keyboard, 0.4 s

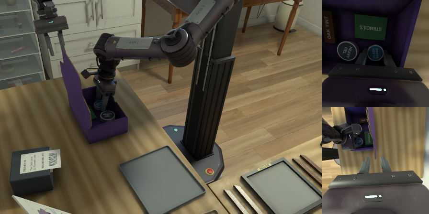R -340 592 1028, 21 93 -31, -87 4 -49, 31. L -188 799 991, -19 97 -12, -49 1 87, 47. Base. Camera 1623, 4 63 78, 100 -7 0

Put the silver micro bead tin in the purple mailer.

L> a1 f3 z15
